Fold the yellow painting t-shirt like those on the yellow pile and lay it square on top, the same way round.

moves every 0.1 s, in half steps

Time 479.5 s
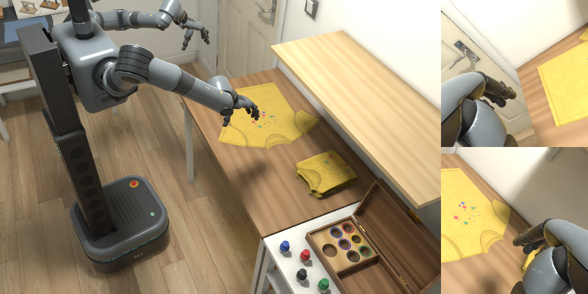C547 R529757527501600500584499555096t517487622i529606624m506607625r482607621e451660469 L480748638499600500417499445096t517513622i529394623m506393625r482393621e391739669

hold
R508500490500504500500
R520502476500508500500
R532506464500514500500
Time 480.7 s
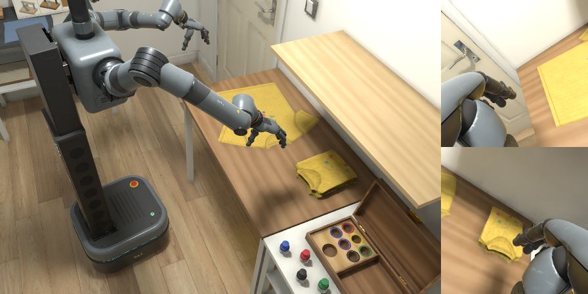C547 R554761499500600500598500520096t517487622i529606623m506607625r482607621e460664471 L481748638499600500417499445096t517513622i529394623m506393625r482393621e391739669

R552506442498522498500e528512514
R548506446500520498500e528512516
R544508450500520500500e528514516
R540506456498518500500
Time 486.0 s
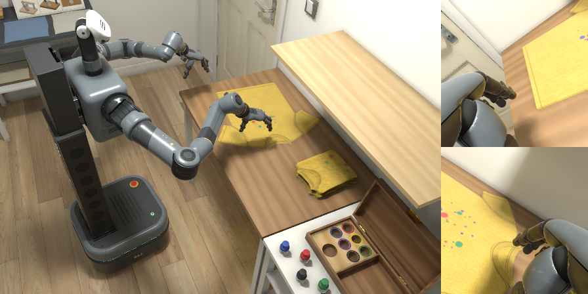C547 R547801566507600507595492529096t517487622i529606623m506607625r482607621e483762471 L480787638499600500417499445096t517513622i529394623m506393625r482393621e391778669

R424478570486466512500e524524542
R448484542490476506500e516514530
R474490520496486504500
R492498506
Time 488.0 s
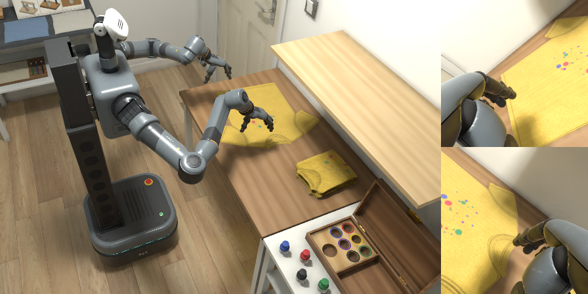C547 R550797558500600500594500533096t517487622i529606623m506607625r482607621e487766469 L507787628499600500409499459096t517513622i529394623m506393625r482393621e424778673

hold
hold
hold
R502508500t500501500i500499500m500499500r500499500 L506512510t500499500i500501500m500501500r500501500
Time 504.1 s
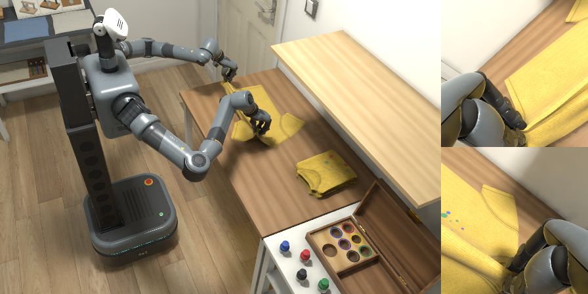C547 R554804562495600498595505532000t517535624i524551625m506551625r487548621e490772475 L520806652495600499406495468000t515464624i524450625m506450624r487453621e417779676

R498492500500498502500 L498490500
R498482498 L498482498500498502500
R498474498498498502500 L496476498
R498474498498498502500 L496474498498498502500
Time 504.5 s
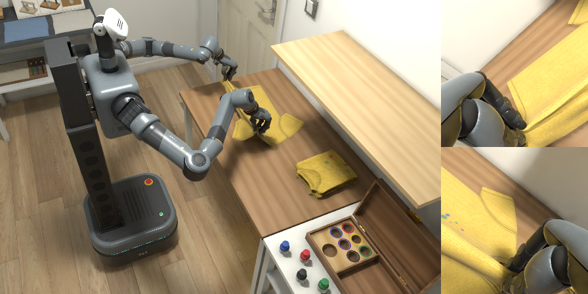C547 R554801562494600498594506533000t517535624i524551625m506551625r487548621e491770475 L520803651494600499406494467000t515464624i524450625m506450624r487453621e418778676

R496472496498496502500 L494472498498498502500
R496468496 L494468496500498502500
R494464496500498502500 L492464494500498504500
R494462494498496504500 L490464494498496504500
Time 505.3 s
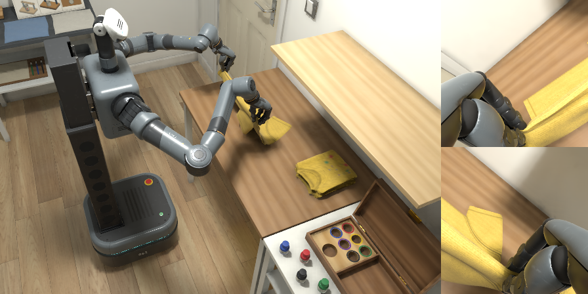C547 R551786560490599495592511537000t517535624i524551625m506551625r487548621e492763475 L516787649490599496408490462000t515464624i524450625m506450624r487453621e421772677

R488458490498496504500 L482458486500496504500
R488456490498496504500 L482456486498496504500
R488454490498496504500 L478458486
R486456488498496504500 L476456486498496504500e502472508
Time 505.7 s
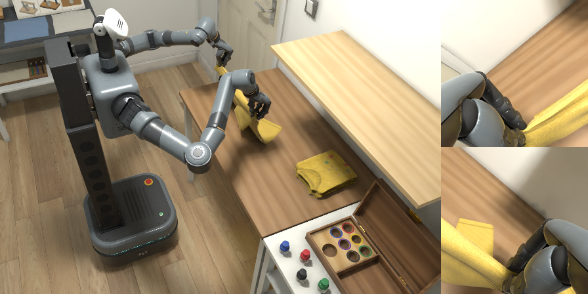C547 R548776558488599494591513540000t517535624i524551625m506551625r487548621e493759474 L511778645488599494409487460000t515464624i524450625m506450624r487453621e423768677

R484456486498494504500 L474456484498496504500e502452512
R484456486498494504500 L474456482498496504500e496452514
R482458486498496504500 L472458480498496504500e496452512
R482458486498496504500 L470458480498496504500e496448510
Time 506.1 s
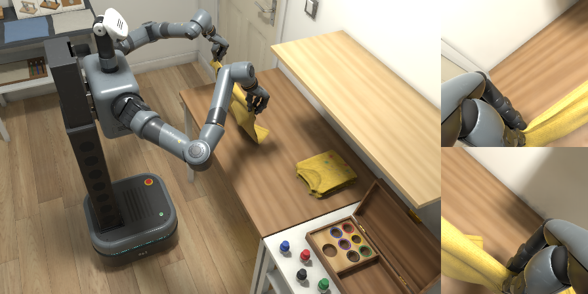C547 R544767554486599492589516543000t517535624i524551625m506551625r487548621e493755473 L506768641486599493411484457000t515464624i524450625m506450624r487453621e423758680

R482460484498496504500 L468460480498496504500e492444510
R480460482498496504500 L466460478498496504500e486438512
R480462482498496504500e500490498 L466462478498496504500e486442508
R480460482498496504500e496480494 L466462476498496504500e488446504
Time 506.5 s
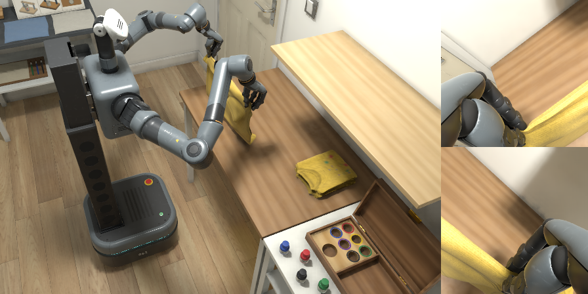C547 R540758551484598491587519545000t517535624i524551625m506551625r487548621e492751472 L498760636484598491413482455000t515464624i524450625m506450624r487453621e420746682

R480464482498496504500e490466486 L464464476498496504500e488450502
R480466482498496504500e486460482 L464466476498496504500e484450502
R478468482498496504500e486466486 L464468476498496504500e486454500
R480468482498496504500e486468486 L464468476498496504500e484454498
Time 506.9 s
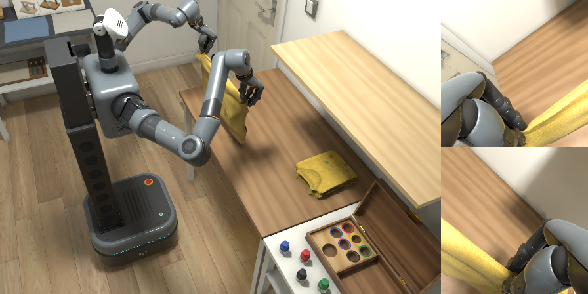C547 R535751547481598489585522548000t517535624i524551625m506551625r487548621e489744469 L490752631482598490415479452000t515464624i524450625m506450624r487453621e417735682

R482472484498496504500e482466484 L466472476498496504500e482456498
R482474484500496504500e484472486 L466472478498496504500e482458496
R480474484500496504500 L468474478498498504500e482460496
R482476484 L470478478498498502500e480462496
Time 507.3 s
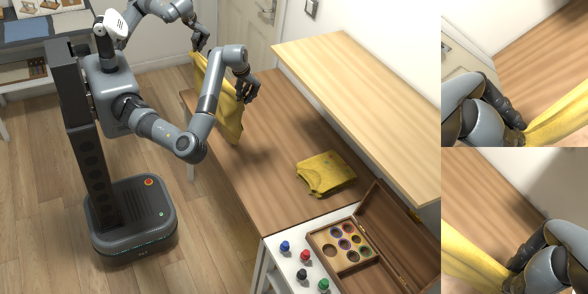C547 R531745543479597487583524550000t517535624i524551625m506551625r487548621e486738466 L483746625479597488416476450000t515464624i524450625m506450624r487453621e413725682

R484480486498498502500 L472480480498498502500e480462494
R484482486498498502500e486482490 L474482484498498502500e482468494
R486484488498498502500e484478490 L476484486498498502500e488476494
R490488490500498502500e486482492 L480486488500498502500
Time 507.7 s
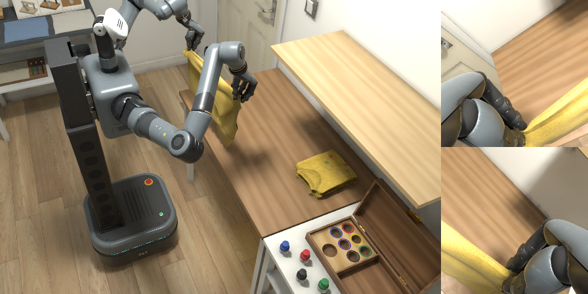C547 R527741540478597486582526551000t517535624i524551625m506551625r487548621e483734464 L477742621479597487418475449000t515464624i524450625m506450624r487453621e409719680

R494494494e492490496 L488492492
Re498496500
hold
hold
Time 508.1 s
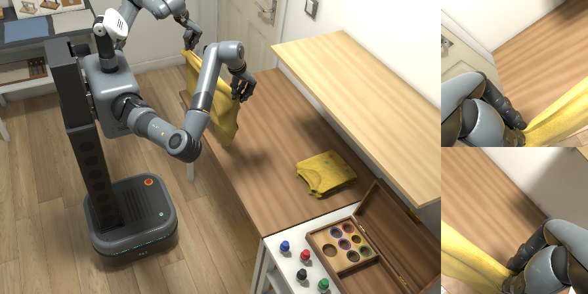C547 R526740539478597486582526551000t517535624i524551625m506551625r487548621e482733463 L476741620478597487418474449000t515464624i524450625m506450624r487453621e409718680

R500498500
hold
hold
hold
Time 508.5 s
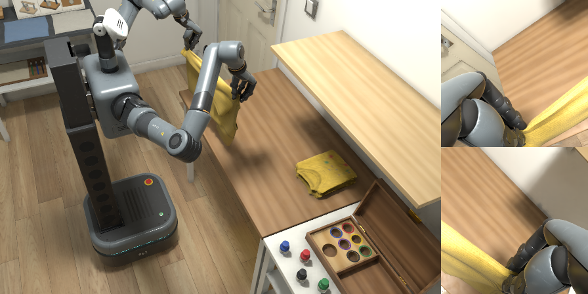C547 R526740539478597486582526552000t517535624i524551625m506551625r487548621e482733463 L476741620478597487418474449000t515464624i524450625m506450624r487453621e409718680

hold
hold
hold
hold
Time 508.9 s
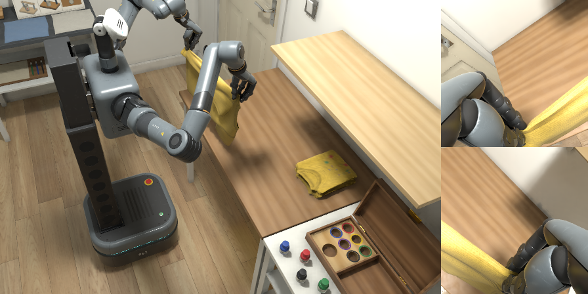C547 R526740539478597486582526552000t517535624i524551625m506551625r487548621e482733463 L476741620478597487418474449000t515464624i524450625m506450624r487453621e409718680

hold
hold
hold
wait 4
R500500500 L500500502
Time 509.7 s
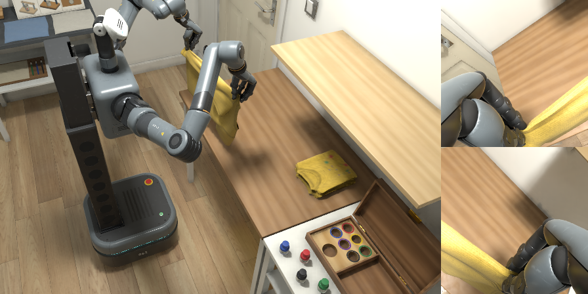C547 R526740539478597486582526552000t517535624i524551625m506551625r487548621e482733463 L476741620478597487418474449000t515464624i524450625m506450624r487453621e409718680

R506504504502500496500 L506504504500500498500
R512510506504500492500 L512510506502500494500
R514514508504500490500 L514514510504500492500
R516516510506500492500 L516514512506500490500
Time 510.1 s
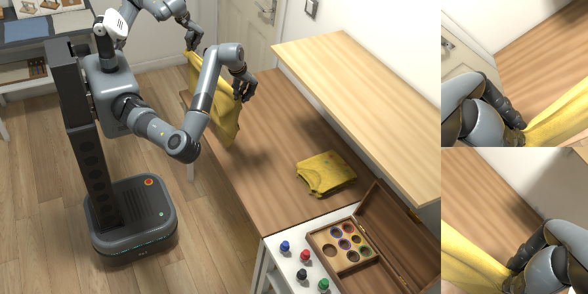C547 R529742541482598488583521552000t517535624i524552625m506551625r487548621e481733462 L478743622482598488417478448000t515464624i524450625m506450624r487453621e409719681

R518516512506500492500 L518516512506500490500
R520518512506500492500 L520518512506500492500
R522520514506500492500 L522522514506500492500
R524522514504500490500 L522522514506500492500
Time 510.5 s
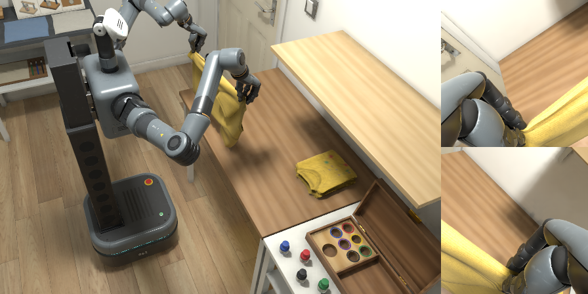C547 R533746544488599493584514553000t517535624i524552625m506551625r487548621e481735462 L483747624488599493416486448000t515463624i524450625m506450624r487453621e409721682

R526524516504500490500 L524524516504500492500
R526526516506500492500 L526524518504500490500
R526526518506500492500 L526526518506500490500
R528528518506500490500 L528528518506500492500
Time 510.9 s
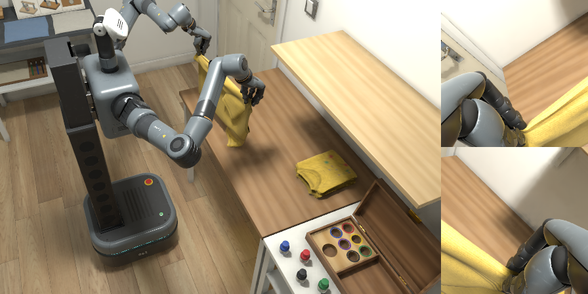C547 R540751548495600496585506553000t517536624i524552625m506551625r487548621e482738462 L489753628495600496415494447000t515463624i524450625m506450625r487453621e409724683

R530530518506500490500 L530530518506500492500
R530530518506500492500 L530530520506500490500
R530530518506500492500 L530532520506500490500
R530532520506500490500 L530532520504500490500
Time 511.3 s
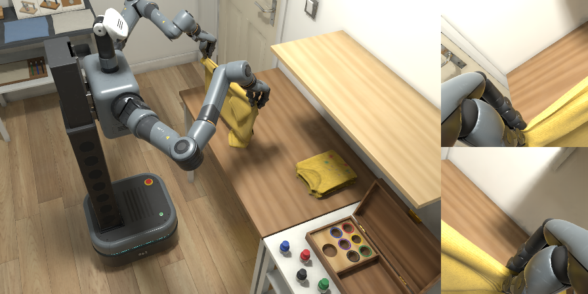C547 R547758552501600501585499553000t517536624i524552625m506551625r487548621e484742463 L496760633501600501415501447000t515463624i524450625m506450625r487453621e410728683

R532534520506500490500 L532532520504500490500
R534536520504500492500 L532534522506500492500e504514502
R534536520504500492500 L534536522506500492500e504512502
R534536522504500494500 L534536522504500494500
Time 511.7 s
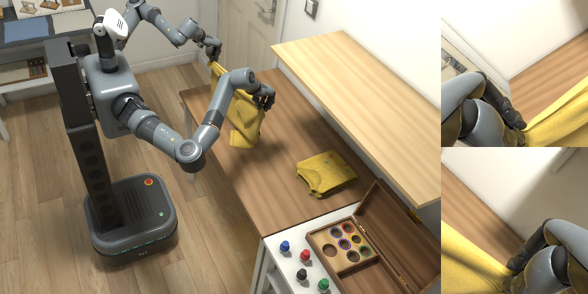C547 R554766557507600504584492553000t517536624i524552625m506551625r487548621e487748466 L503767637507600504415508447000t515463623i524450625m506450625r487453621e411732684

R534536522502500496500 L534538522
R534536522 L534538524
R534538522 L536538524500500498500
R534538520 L536538522
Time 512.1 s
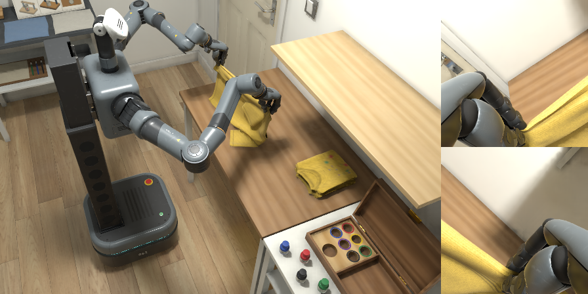C547 R562774562508600505584490553000t517536624i524552625m506551625r487548621e491754471 L511776642508600505416510447000t515463623i524450625m506450625r487453621e414737684

R534538520 L534538522
R534540520 L534538522
R534540522 L534540524
R532540520 L534540522
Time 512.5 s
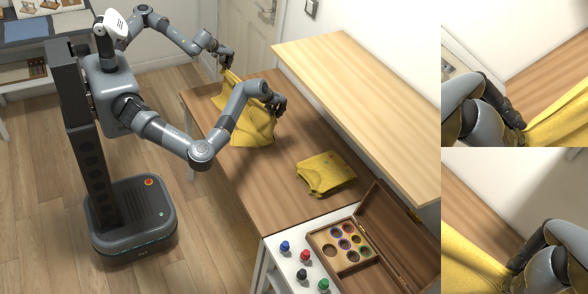C547 R570783566508600505584490553000t517536624i524552625m506551625r487548621e495760478 L519784647508600505416510447000t515463623i524450625m506450625r487453621e417741683

R532538520 L532540522500500500500
R532538520500500500500e514512528 L532538522e518512496
R532538520 L532538522500500500500
R530538518500500502500 L532538520498500502500
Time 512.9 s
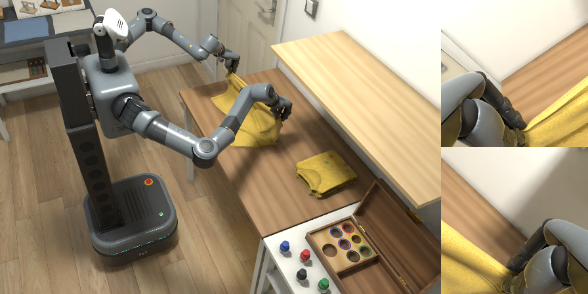C547 R577791571508600505584491553000t517536624i524552625m506551625r487548621e498763485 L526793651508600505415509447000t515463623i524450625m506450625r487453621e421745681

R530538518498500502500 L530538520
R530538518 L530536520498500502500
R528536518500500502500 L528536520
R526534516500500502500 L528536518
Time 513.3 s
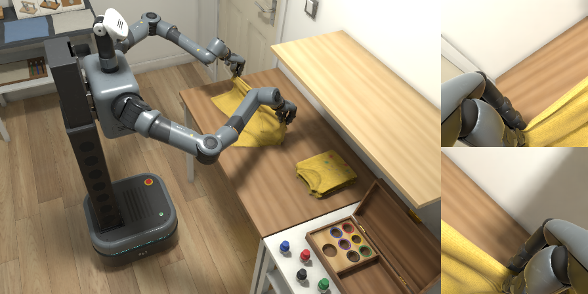C547 R583799575506600504584493553000t517536624i524552625m506551625r487548621e501766493 L532801655506600503415507447000t515463624i524450625m506450625r487453621e425749679

R524536516498500502500 L526534518498500502500
R524534516 L526532516
R524532514498500500500 L524532516
R522532512498500502500 L522530516500500502500
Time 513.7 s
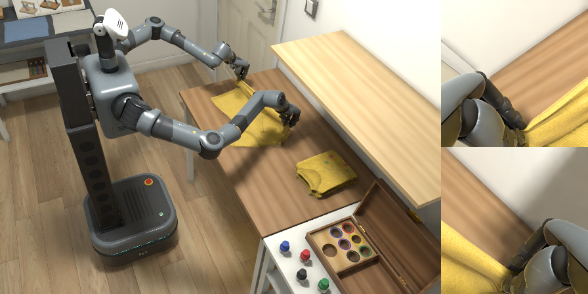C547 R589808578504600502585496553000t517536624i524552625m506551625r487548621e502768500 L538809659504600502415505447000t515463624i524450625m506450625r487453621e429753677

R522528514 L522528516e520508486
R522528514 L522528514498500502500e518506486
R518528512498500502500 L518526512
R516524510 L516524512
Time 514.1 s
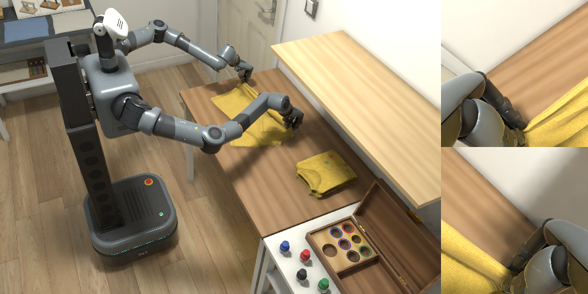C547 R594814581502600501584498553000t517536624i524552625m506551625r487548621e503769509 L543816662502600501415502447000t515463624i524450625m506450625r487453621e433755674

R516520510498500502500 L516522510500500502500
R514522508 L514520510
R514518508 L512516508498500502500
R510516506498500502500 L510516506
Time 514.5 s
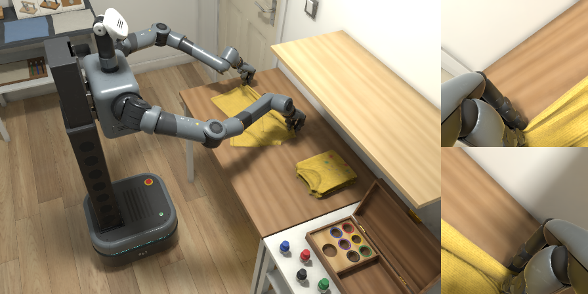C547 R597819583501600500584499554000t517535624i524552625m506551625r487548621e504769516 L546821664500600500415500447000t515463624i524450625m506450625r487453621e437757671

R506508504 L506508504
hold
hold
hold
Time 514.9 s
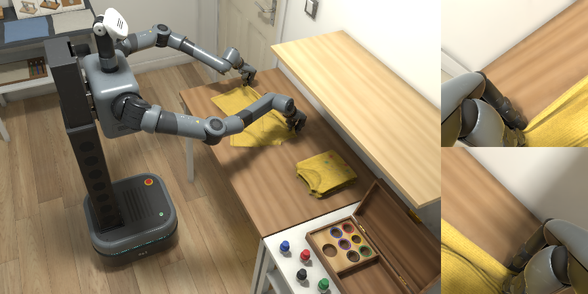C547 R598820584500600500584500554000t517535624i524552625m506551625r487548621e504769519 L547822664500600500415500447000t515463624i524450625m506450625r487453621e437758670

hold
hold
L500500502
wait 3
R502500500t505536482i498479489m500490494r500502500 L502500502t507465483i498520490m500508495r500497500
R504500502t502515493i500497498m500505498r499511501 L504500504t504487494i500501498m500494499r499489501
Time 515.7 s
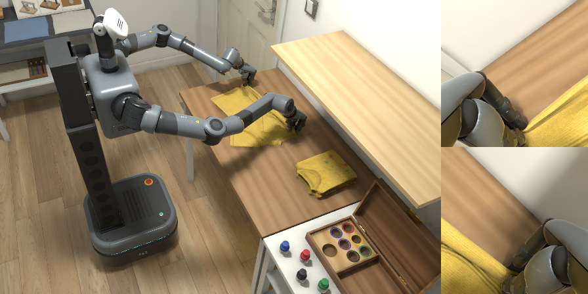C547 R598820584500600500585500553000t517536624i524552625m506551625r487548621e504769519 L547822665500600500415500447000t515463624i524450625m506449625r487452621e437758670

R504500504t500489499i502520501m500523501r498522501 L504500504t502513500i502478501m500482500r498473501
R506500504t500478500i502525499m500525500r498524500 L504500504t502523501i503473500m500478501r498473500
R506498504t500474500i503526498m500522499 L504498504t502527501i503472499m500481500
R504498504t500484500i501513498m500510499r499509499 L506498502t500516500i501486499m500486500r499491499
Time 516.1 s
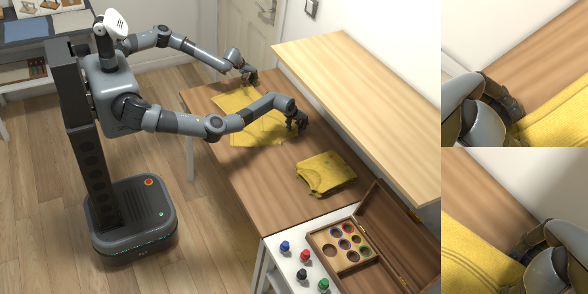C547 R599820585500600500584500553031t517524624i526571625m506573625r485570622e504768522 L548822666500600500415500447030t517477624i526429626m506431625r485427622e438758669

R504500502t500495500i500504500m500503500r499507499 L506498502t500505499i500497499m500493499
R504500502 L506500502t500499500i500502500m500497500
R504500504m500499500r500503500 L504500504
R506500504t500501500 L504500504
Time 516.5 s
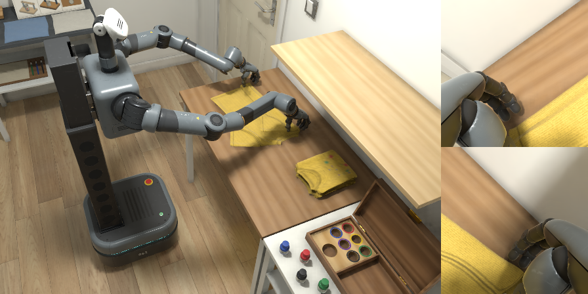C547 R600820585500600500584500554048t517514624i526579625m506579625r485579621e504767524 L549822666500600500415500447048t517485623i526421625m506421624r485421621e439759668

R506498504 L506498502
R504498504 L506498502
R504500504 L504500504
R506500504 L504500504
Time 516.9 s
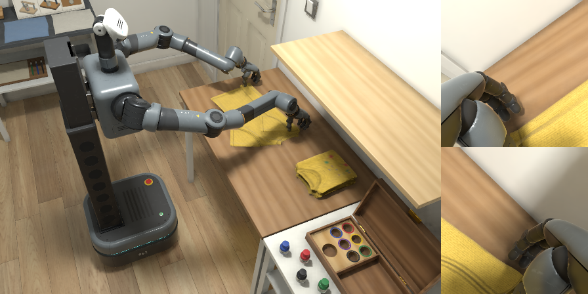C547 R601820586500600500584500554047t517515624i526579625m506579625r485579621e504766528 L550822667500600500415500447047t517485624i526421625m506421625r485421621e440759667

R506498504 L506500504
R506498504 L506498504
R508494502 L506492504
R506492506 L508488504
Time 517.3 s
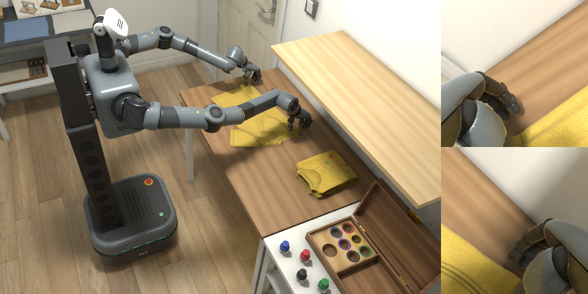C547 R603819587500600500584500553047t517515624i526579625m506579625r485579621e503764533 L552821668500600500415500447047t517485624i526421625m506421625r485421621e441759666

R502498510500500502500e496472544 L510486506
R506486508500500500500e496460548 L508484506
R512466500e506464498 L504480504
R504466496e516478456 L498474500e498484502
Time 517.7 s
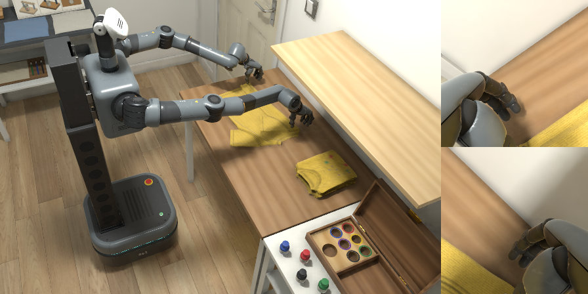C547 R604817589500600500584500554047t517515624i526579625m506579625r485579621e503757538 L553818669500600499415500448047t517485624i526421625m506421625r485421621e442757665

R496474492 L498470496
R496470496 L498468496
R496472498 L496472498
R498472500 L496474502
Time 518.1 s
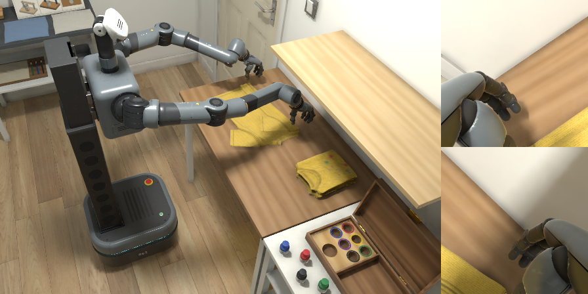C547 R604810588500600500585500553047t517515624i526579625m506579625r485579621e505755530 L553811669500600500415500448047t517485624i526421625m506421625r485421621e441754667

R498482500 L498484500
R498494502 L500494500500498500500
hold
R502502498
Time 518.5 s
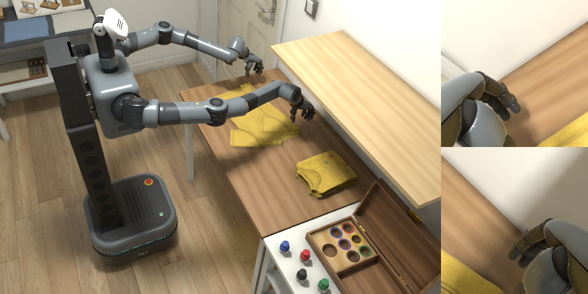C547 R603807588500600500584500554047t517515624i526579625m506579625r485579621e506754529 L553809669500600500415500447047t517485624i526421625m506421625r485421621e441753667

R500500498 L500500498
hold
hold
R478500492t500503500i500497500m500497500r500497500 L484500490t500497500i500503500m500503500r500503500
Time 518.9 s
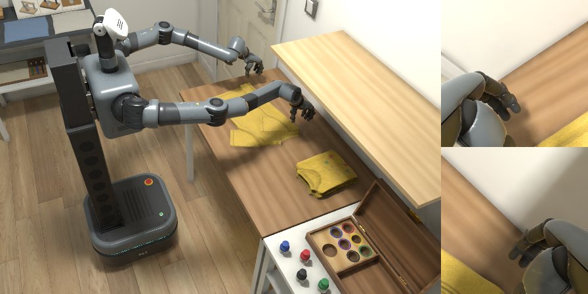C547 R603807588500600500584500554047t517515624i526579625m506579625r485579621e506754529 L553809668500600500415500447047t517485624i526421625m506421625r485421621e441753667

R454500486t500505500m500499500r500496500 L468500480t500495500i500505500m500505500r500505500
R436498478t501517498i499491499m500495499 L456500472m500505500r500505500
R424498476t500502500i500498500m500499500 L450498468t500499500i500501500m500501500r500504500
R416502474t501512498i499492499m500495500e488482404 L444502468t500490498i500505499m500502499e462490530
